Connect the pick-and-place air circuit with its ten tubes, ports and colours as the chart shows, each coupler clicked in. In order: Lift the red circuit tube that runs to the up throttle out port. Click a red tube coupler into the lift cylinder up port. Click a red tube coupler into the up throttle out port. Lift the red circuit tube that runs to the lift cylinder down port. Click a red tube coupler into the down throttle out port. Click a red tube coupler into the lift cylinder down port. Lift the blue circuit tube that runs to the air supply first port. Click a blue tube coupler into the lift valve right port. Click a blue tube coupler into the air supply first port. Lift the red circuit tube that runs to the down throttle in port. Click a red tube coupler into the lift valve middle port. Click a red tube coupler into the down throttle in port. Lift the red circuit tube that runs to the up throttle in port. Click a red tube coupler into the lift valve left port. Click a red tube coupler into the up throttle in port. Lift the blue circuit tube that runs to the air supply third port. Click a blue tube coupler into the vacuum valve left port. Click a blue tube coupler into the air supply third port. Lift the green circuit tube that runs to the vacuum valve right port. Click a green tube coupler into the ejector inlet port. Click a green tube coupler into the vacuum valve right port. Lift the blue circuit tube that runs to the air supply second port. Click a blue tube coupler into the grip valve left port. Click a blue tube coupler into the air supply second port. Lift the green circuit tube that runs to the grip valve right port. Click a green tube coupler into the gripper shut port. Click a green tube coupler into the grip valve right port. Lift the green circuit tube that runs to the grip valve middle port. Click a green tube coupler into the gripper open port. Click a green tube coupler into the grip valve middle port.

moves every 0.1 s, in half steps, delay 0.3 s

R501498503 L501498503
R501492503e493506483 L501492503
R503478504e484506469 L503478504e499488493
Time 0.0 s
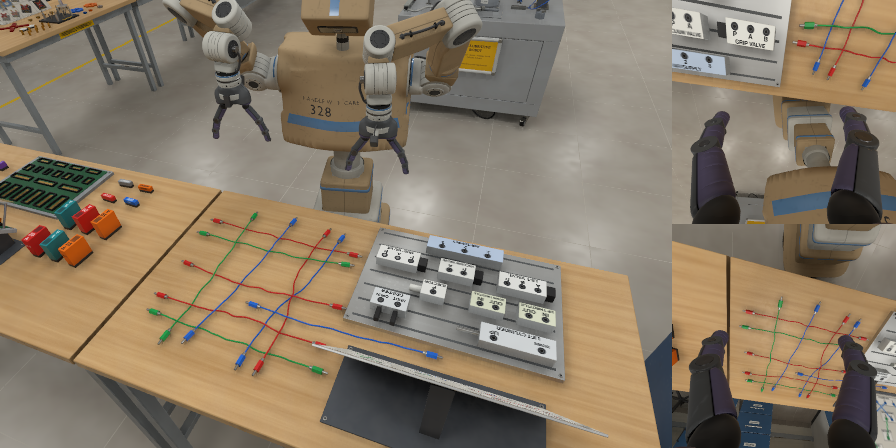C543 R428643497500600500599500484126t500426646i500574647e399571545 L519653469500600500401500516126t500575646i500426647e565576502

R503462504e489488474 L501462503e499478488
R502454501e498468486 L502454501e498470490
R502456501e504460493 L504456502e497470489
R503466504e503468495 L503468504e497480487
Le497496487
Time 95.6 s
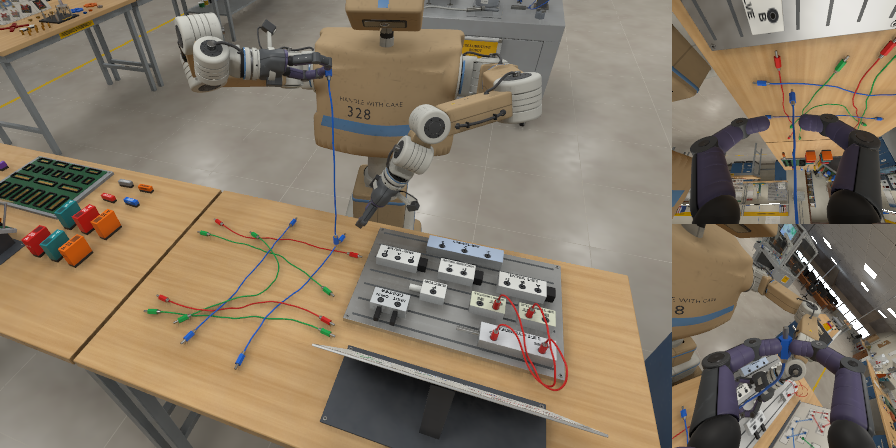C543 R493585459595520524531438428007t500490630i500513630e416595496 L509672443457588519460500409030t500524630i500477630e590600453

hold
hold
hold
hold
hold
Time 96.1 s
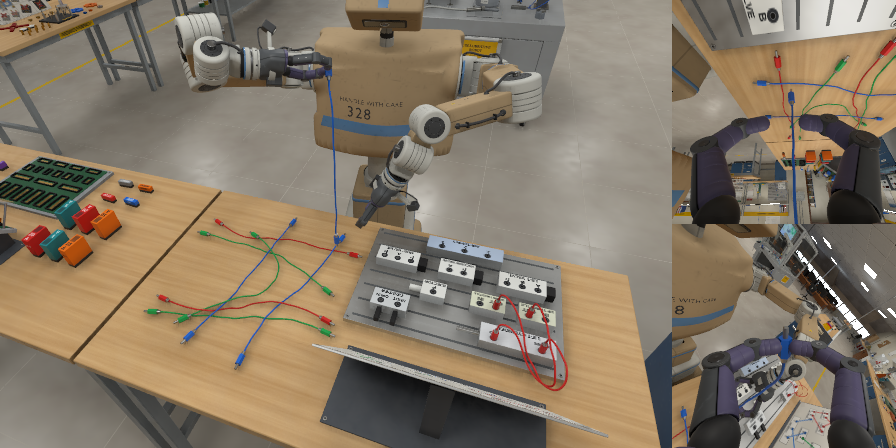C543 R493585459595520524531438428007t500490630i500513630e416595496 L509672443457588519460500409030t500524630i500477630e590600453

hold
L493516505500494500500
L482538509500486500500
L473556513498480499500
L468564515498476499500
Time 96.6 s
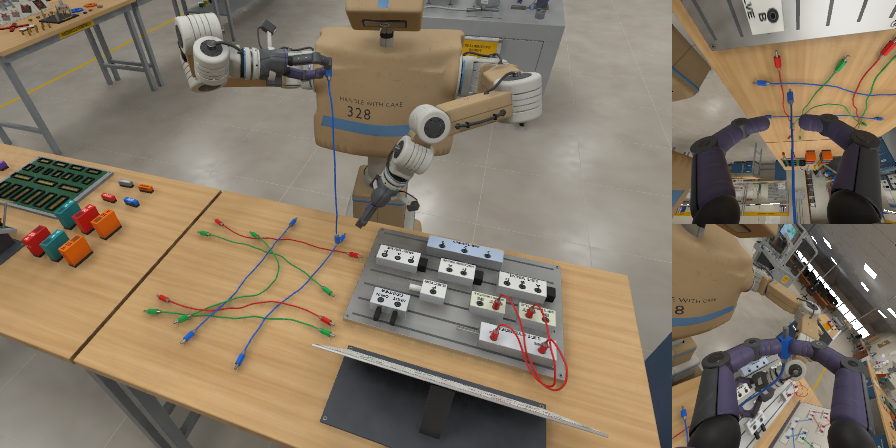C543 R493584459595520524531438428007t500490630i500513630e416595496 L509674443457588518461500408030t500524630i500477630e590601452

L460566516498474499500
L456564516498474499500
L459548510498478499500
L464534509498484499500
L470522507
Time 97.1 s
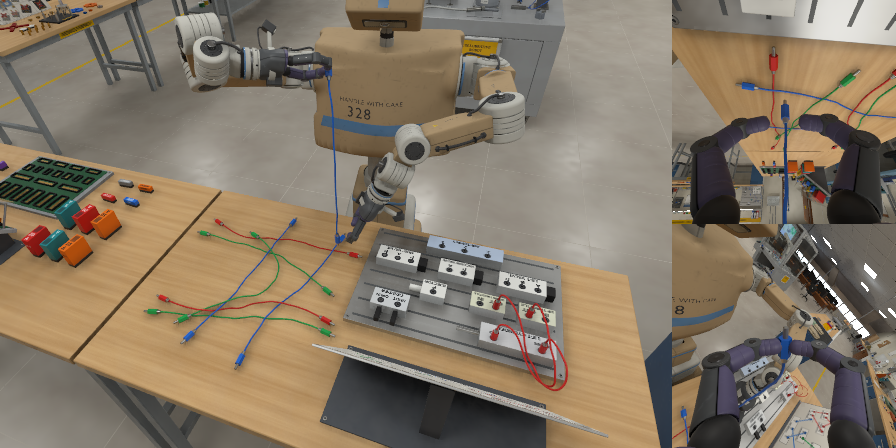C543 R493585459595520524531438428007t500490630i500513630e416595496 L499691446456589509481501402030t500524630i500477630e582613452

L475514505499496502500
L487506504
hold
hold
hold
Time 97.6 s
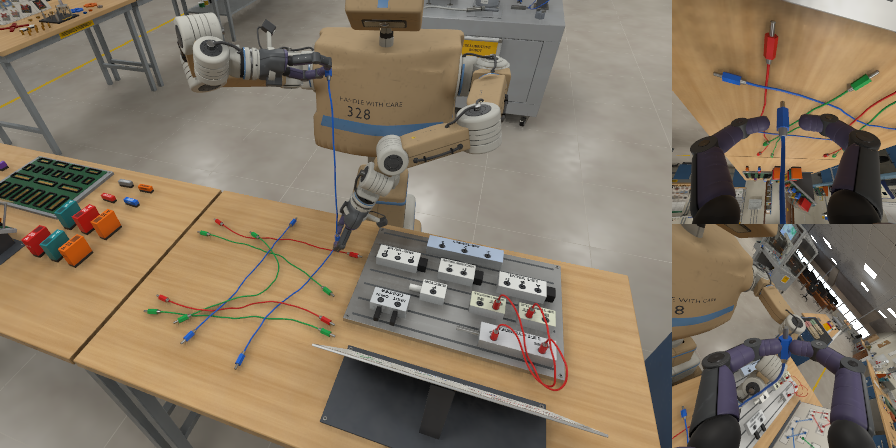C543 R493585459595520524531438428007t500490630i500513630e416595496 L491697447455589505489500401030t500524630i500477630e574618454

hold
hold
L504496502t500494500i500505500
L505494503
Li500505500
Lt500498500i500505500
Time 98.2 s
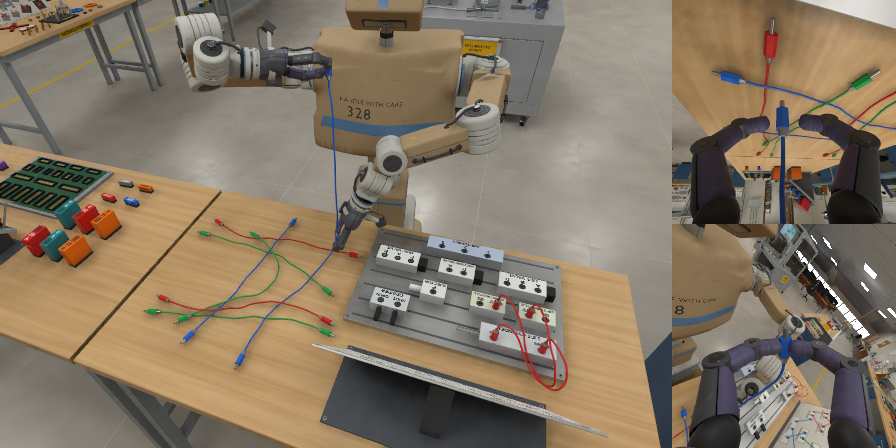C543 R493585459595520524531438428007t500490630i500513630e416595496 L491697447455589505489500401028t500522630i500478630e574618454

Lt500498500i500505500
Lt500498500i500505500
Lt500497500i500505500
Lt500496500i500505500
Lt500496500i500505500
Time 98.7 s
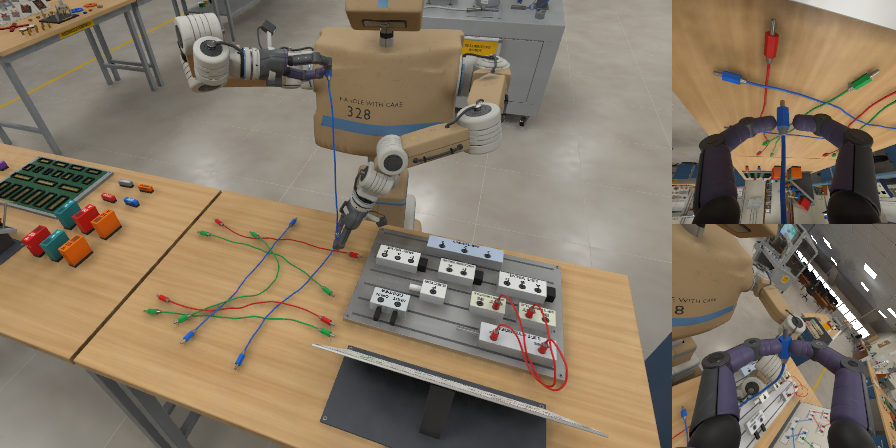C543 R493585459595520524531438428007t500490630i500513630e416595496 L491697448455589505489500401014t500517630i500486630e574618454

Lt500498498i500505497
Lt500492494i500515490
Lt500487490i500522483
Lt500485490i500523483
Lt500484490i500524482
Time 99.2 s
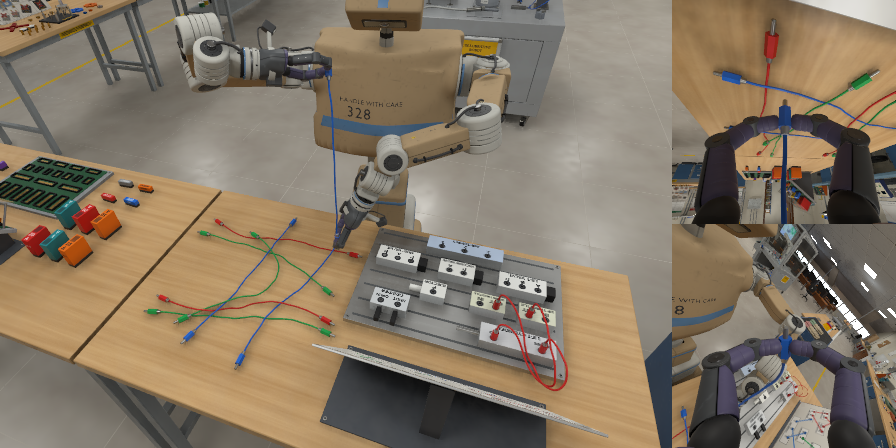C543 R493585459595520524531438428007t500490630i500513630e416595496 L491697448455589505489500401008t500514629i500489630e574618454

R504502505 L505494503
R505522503 L517480502500498500500i500525482
R509544500497500501500 L535466498500492500500
R521554495481494502500 L564466494500482500500
R532556490462486503500 L591476493500472500500e590484483
R543552486450482506500 L610482491500466500500e599488490
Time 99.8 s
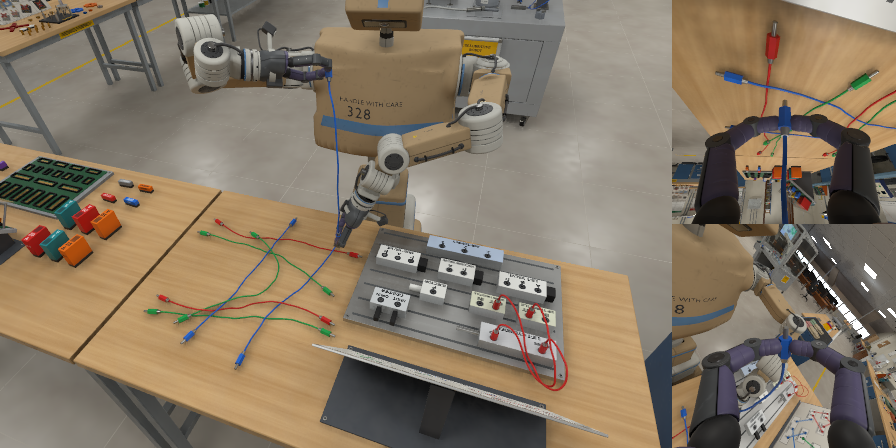C543 R493588459595520524531438429007t500490630i500513630e415599495 L493695447455589504491500400007t500513629i500489630e578615452

R546546485447484507500 L612488492502464501500e603494497
R547544484445484506500 L612492492502462501500e599500504
R547540484446482504500 L610494491500464500500e597496512
R549540483445482506500 L614496489500464500500
R548540482445484506500 L611498490500464500500
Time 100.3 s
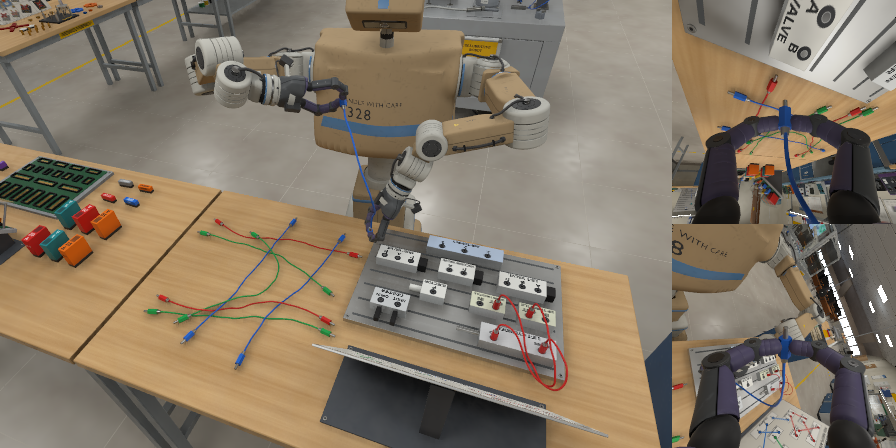C543 R502603455590533527542418462007t500490630i500513630e421596493 L518690444455589491519500402007t500513629i500489630e605613450

R549538483445484506500 L611496490500464500500
R550538481446484504500 L611498490501464498500
R549536480446482504500 L608498490501464498500
R549538480445482506500 L610498487500462500500e580500550
R548536482446484504500 L607498485500464500500e574502554
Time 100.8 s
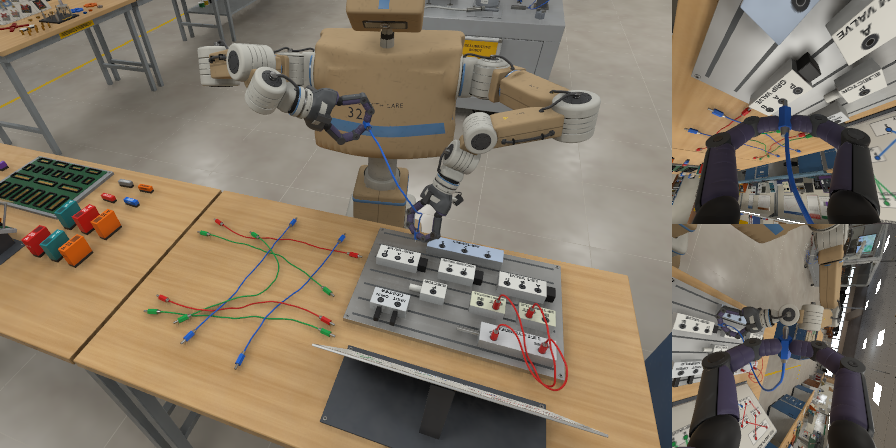C543 R515615449584550521548413514007t500490630i500513630e429591489 L549689440459588476551500414007t500513629i500489630e631613458

R547536484445484503500 L606500482500464500500e569508558
R548538482444484505500 L608502479500462500500e562510559
R548538482445484506500 L604502472500462500500
R545538483446484504500 L597504460500464500500
R543540482445484503500 L586508450501464498500
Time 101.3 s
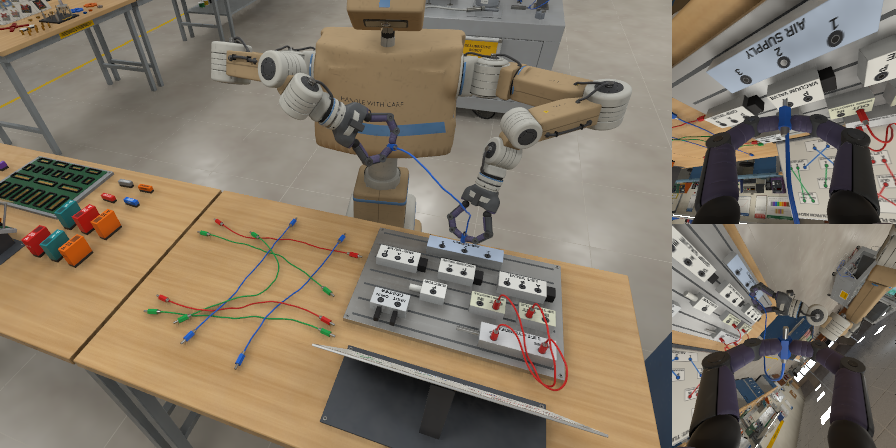C543 R528626442579561506545435562007t500490630i500513630e437589487 L579690435469588464577501436007t500513629i500489630e652614474

R543540482446482504500 L553510440501468498500
R542542483446484504500 L519514436498474499500
R537548485452486502500 L496512442498484499500
R530548490459488501500 L486508457
R515530497475492501500 L487500477
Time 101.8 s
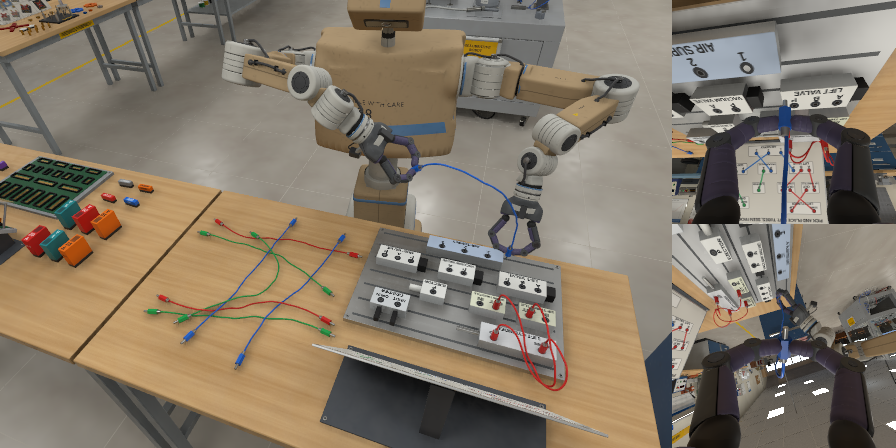C543 R541637436576564488533477591007t500490630i500513630e444590484 L600693421482588457593502464007t500513629i500489630e656617478

hold
hold
R498496504
R498498504500502500500
hold
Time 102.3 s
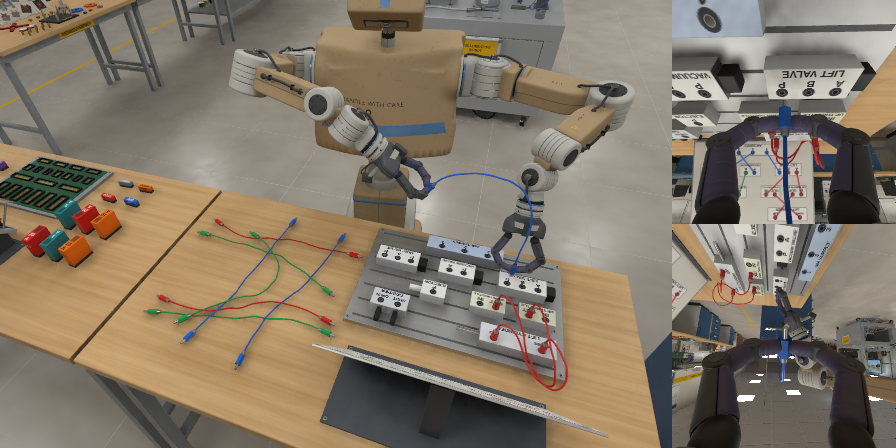C543 R546646434577561479526500597007t500490630i500513630e446593482 L598694413484588456595501468007t500513629i500489630e653617474

L496498503
L494498504
hold
hold
R499496502
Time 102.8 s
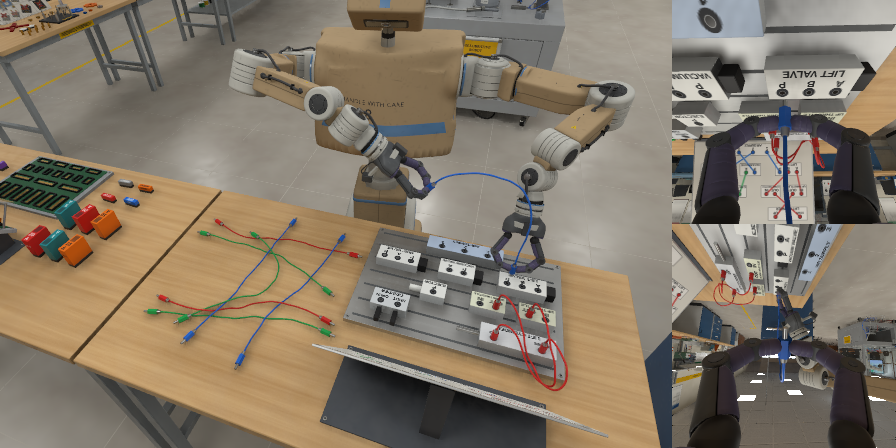C543 R546646434576561479527500596007t500490630i500513630e446593482 L598695413484588456595501468007t500513629i500489630e652617473

hold
L497498501
L496506498
L495512497e492498489
L495514497e492498489
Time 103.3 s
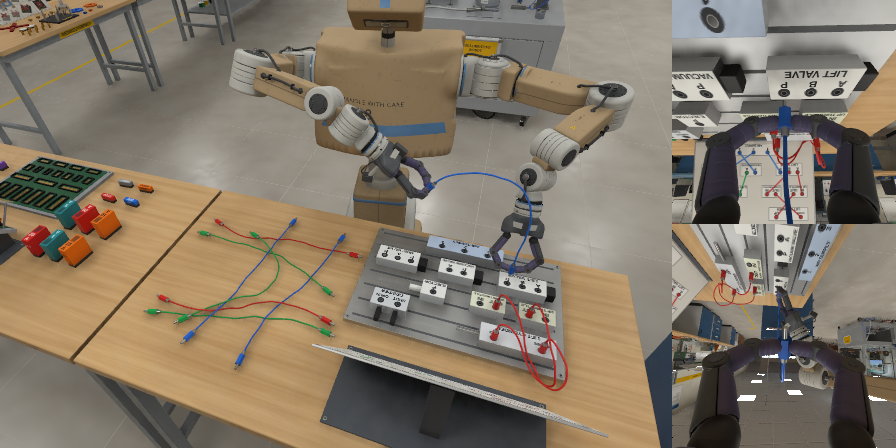C543 R546646434576561479527500596007t500490630i500513630e447593482 L598695413484588456595501468007t500513629i500489630e652617473

L495510497500500500500e493506492
L498510499
L498506499
L497504501
L497504501
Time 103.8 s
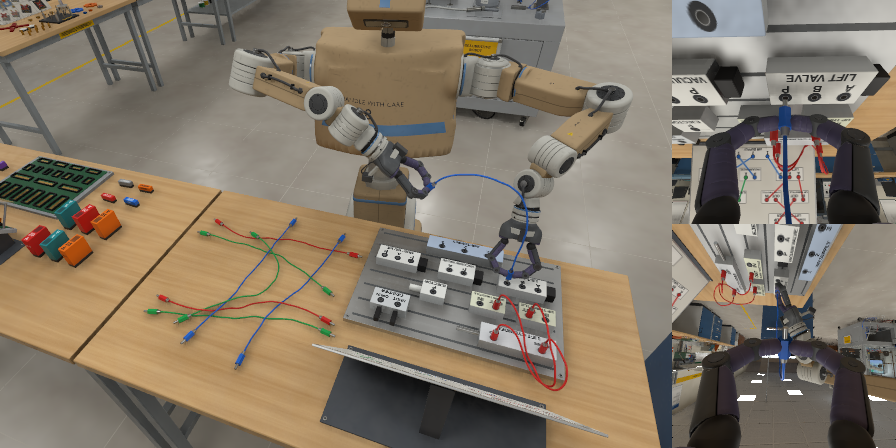C543 R546646433576561479527500596007t500490630i500513630e447593482 L597699412484588456595501468007t500513629i500489630e651618472

L499504502
L498504504
hold
hold
hold
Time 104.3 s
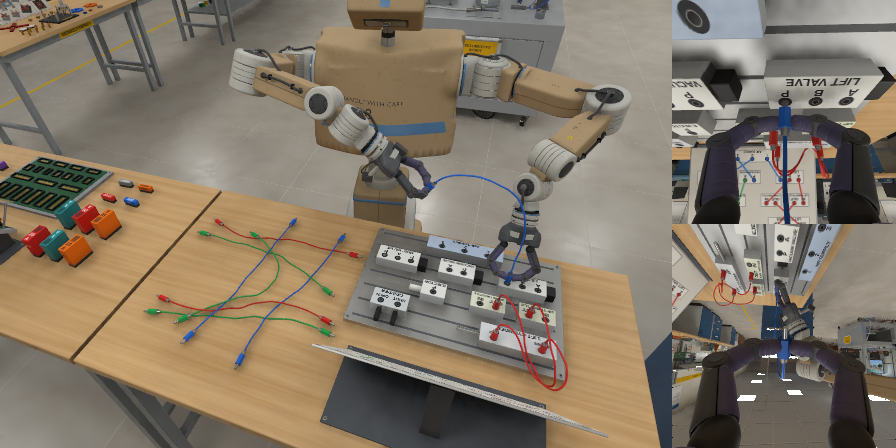C543 R546646434576561479527500596007t500490630i500513630e447593482 L597701411484588456595501468007t500513629i500489630e650619471

hold
Ri500476484 L499506502499500502500
L499514502496500503500
L499516502496500503500
L498518504t500485491i500525481
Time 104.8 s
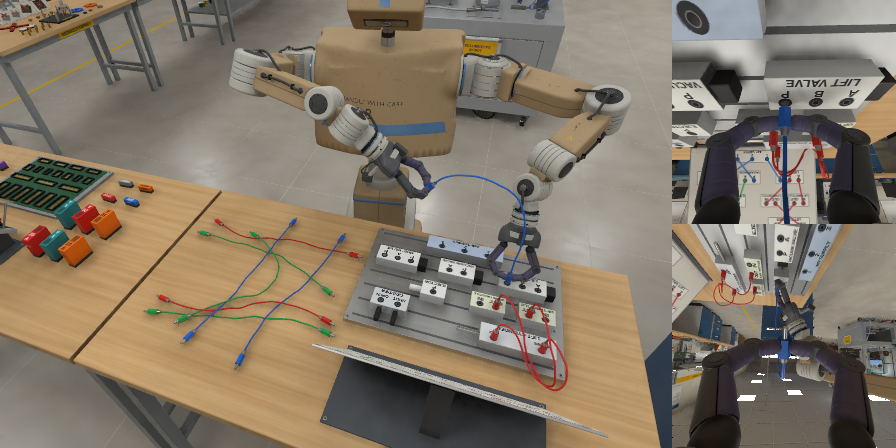C543 R546646434576561479527500596007t500490630i500513630e447593482 L597701411483588456595502468007t500513629i500489630e651619472

L499520502
L499520502
Lt500484490i500524483
hold
L500506504
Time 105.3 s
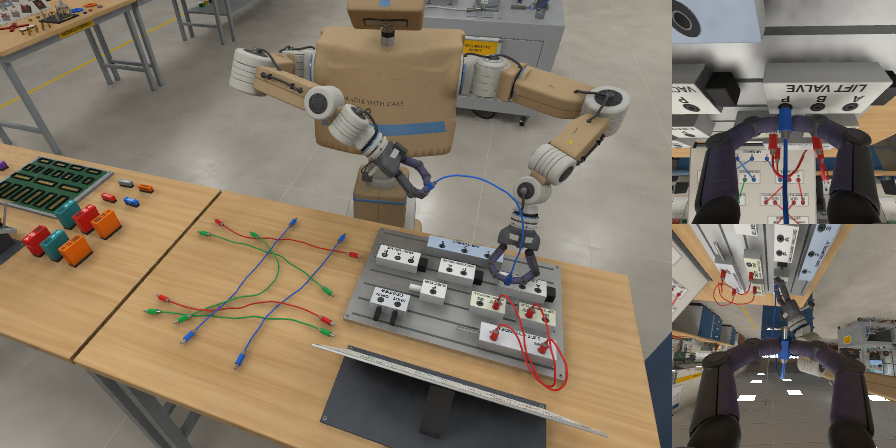C543 R546646434576561479527500596007t500490630i500513630e447593482 L597703411482587454595502468008t500514629i500490629e651621472

L500498504
L500494504
L500492504
R497496505 L500492504
hold
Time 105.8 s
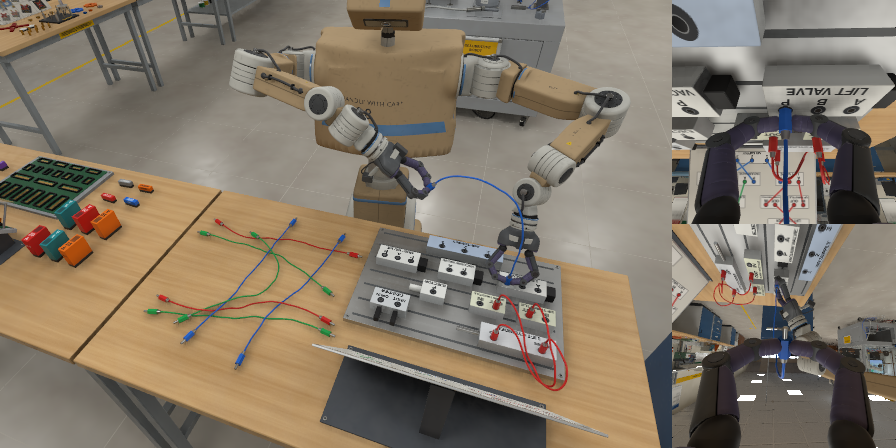C543 R546646433576561479527500596007t500490630i500513630e447593482 L597704411482587455595502468007t500514629i500490630e651621472

L498492504
hold
hold
hold
Lt500488492i500520487
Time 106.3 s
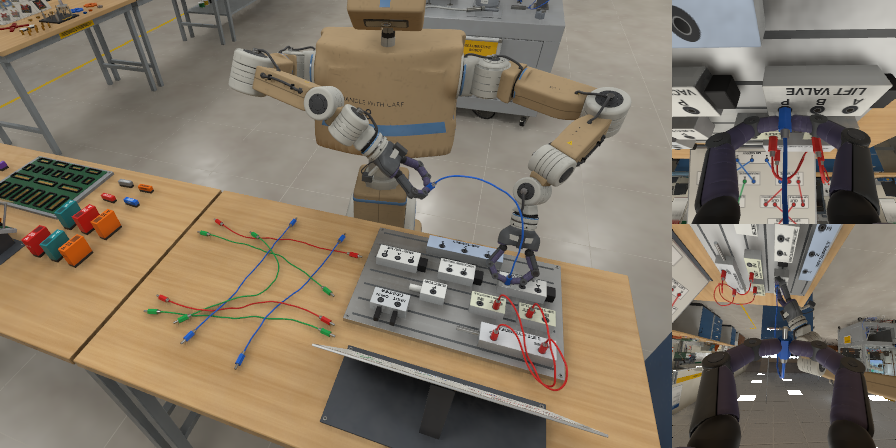C543 R546646433576561479527500596007t500490630i500513630e446593482 L597703411482587455595503468007t500513630i500489630e651621472

Lt500496497i500508496
Lt500501500i500499500
Lt500503500i500497500
Lt500505500i500495500
Lt500511501i500487499
Lt500508500i500490500
Lt500504500
hold
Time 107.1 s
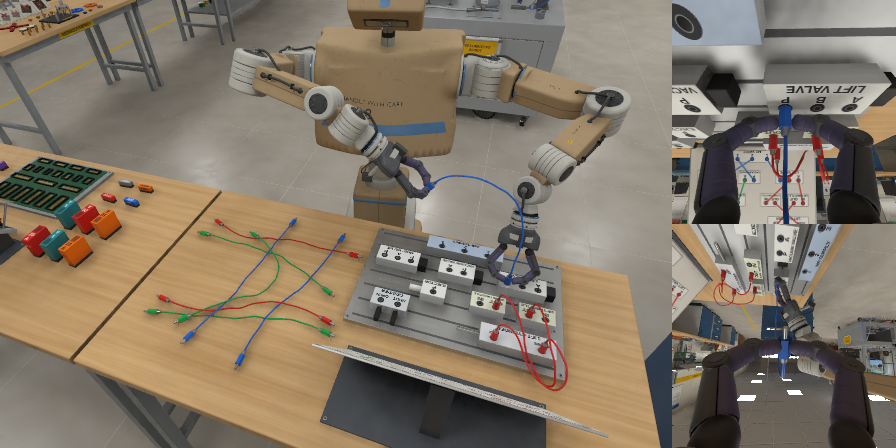C543 R546646434576561479527500596007t500490630i500513630e446593482 L597703411482587454595503468016t500518630i500486631e651621472

Lt500499500
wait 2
L500494504
L505476516
L509454531
L512432542502500505500
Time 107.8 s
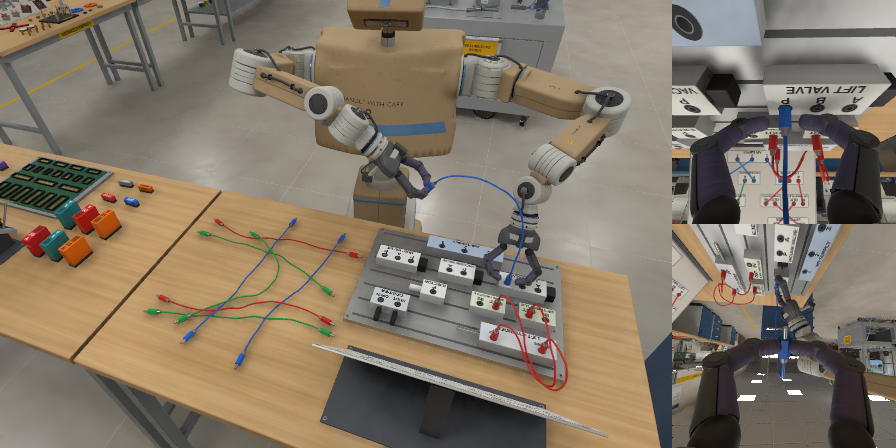C543 R546646434576561479527500596007t500490630i500513630e447593482 L597703411482587455595502468030t500524630i500477630e651621473

L516418551503498511500
L519410555505498516500
L517406554508500520500
L507402553510500521500
L488406550508498520500
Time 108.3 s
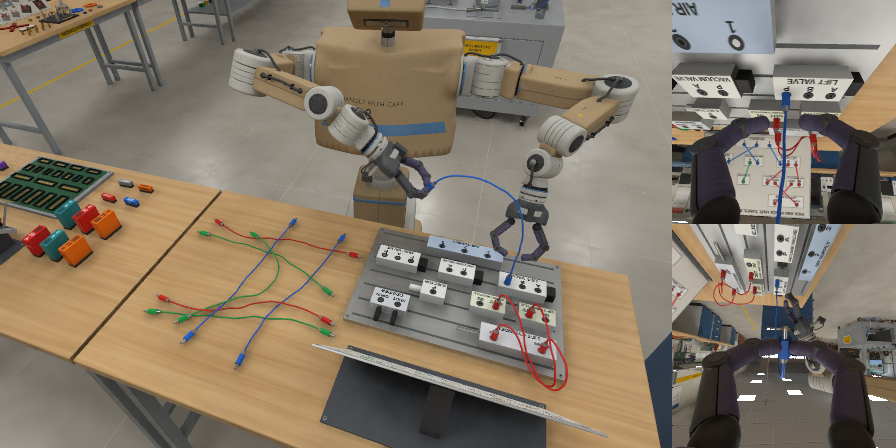C543 R546646434577561479527500596007t500490630i500513630e447593482 L601685422476586456595510469030t500524630i500477631e661616485

L457412541508498520500
L432420528510498521500
L417426521510500521500e481466468
L413428521509500522500e477460470
L415428521507500522500e477464470
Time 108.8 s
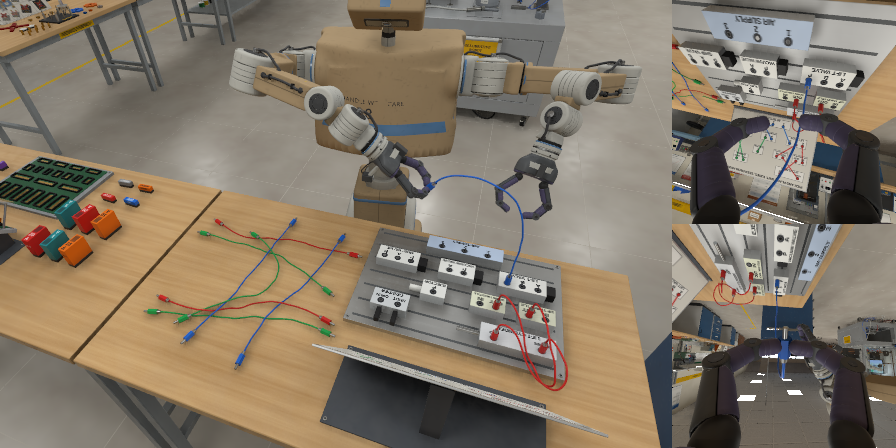C543 R546646434576561479527500596007t500490630i500513630e446593482 L595662434461583461591529472030t500524630i500477631e664612491

L417428521507500522500
L415428521507500522500
L414432519507500522500
L411442511507498522500
L416460497506498519500
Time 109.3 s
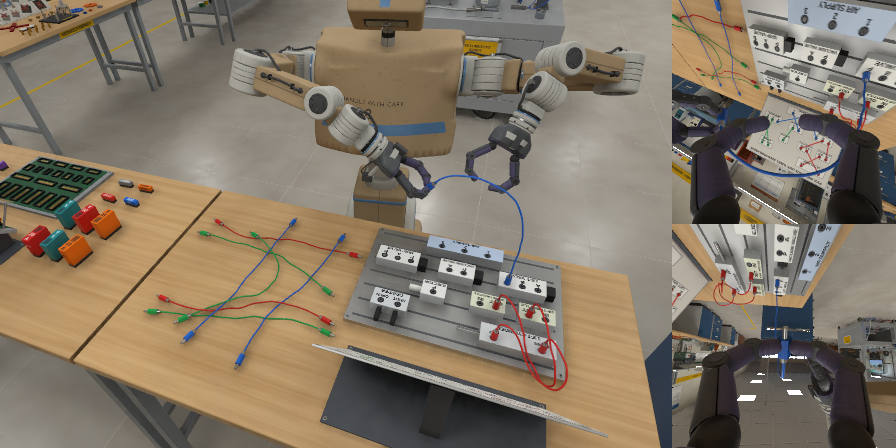C543 R546646434576561479527500596007t500490630i500513630e447593482 L572643439446577466584548475030t500524630i500477631e657602483

L432488483503500515500
L453512474e476502472
L476514481500500504500
hold
hold
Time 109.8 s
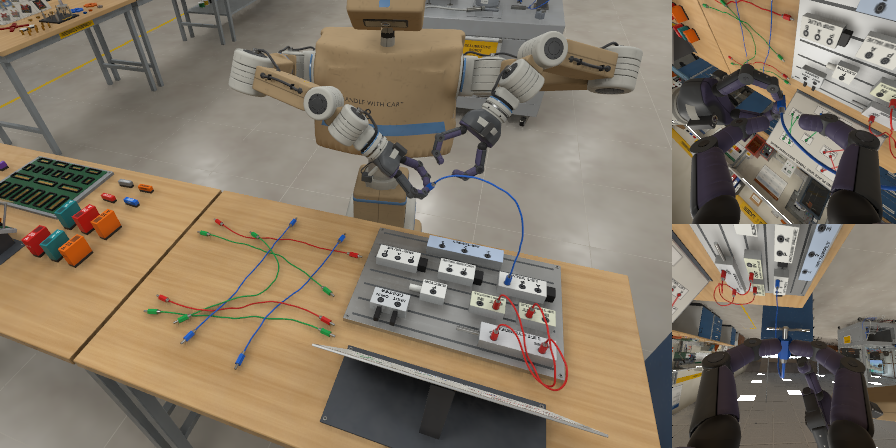C543 R546646433576561479527500596007t500490630i500513630e447593482 L553637437437571469577560479030t500524630i500477631e648597474

hold
L489508499499500502500
L479518494
L475520492499500502500
L477520493498500504500
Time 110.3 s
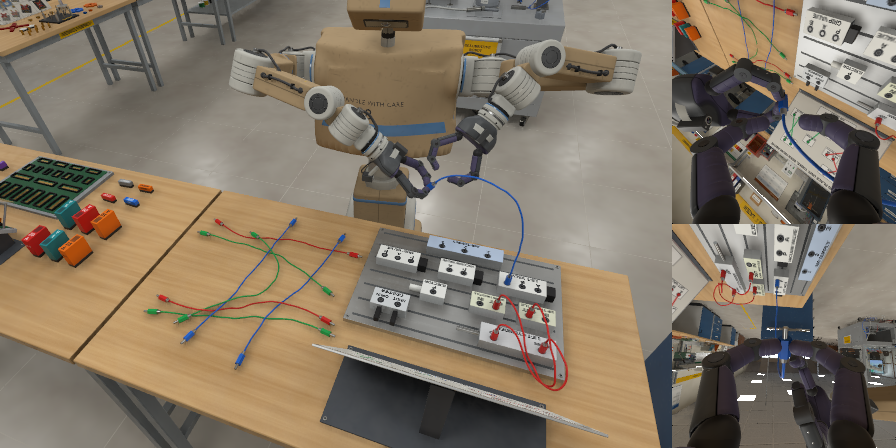C543 R546646434576561479527500596007t500490630i500513630e447593482 L551638435436570469576561479030t500524630i500477631e647598473

L480518494
L484514496
L491508500
hold
L498496504
